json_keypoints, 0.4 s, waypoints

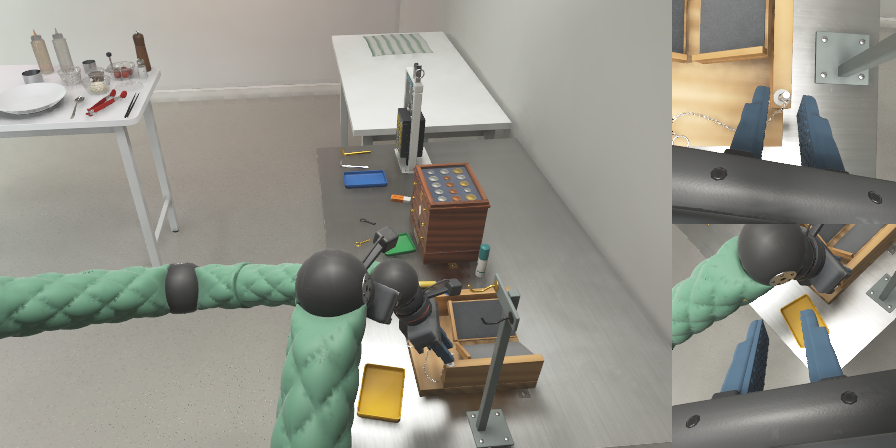R 843 179 387, 36 59 -72, 80 -59 -8, 28. L 1019 268 129, 52 -12 -84, -23 -97 0, 24. Camera 707 -415 981, 11 80 -60, 99 -15 -1
{"right": {"points": [799.1, 108.3, 473.7, 823.5, 193.4, 389.3, 861.7, 165.2, 385.3]}, "left": {"points": [955.8, 282.7, 229.9, 1013.6, 246.6, 128.7, 1023.9, 289.4, 128.9]}}

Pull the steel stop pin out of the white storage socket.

{"right": {"points": [798.7, 108.4, 473.9, 823.1, 193.6, 389.5, 861.3, 165.4, 385.5]}, "left": {"points": [961.1, 280.5, 219.3, 1019.2, 244.5, 118.2, 1029.5, 287.2, 118.5]}}
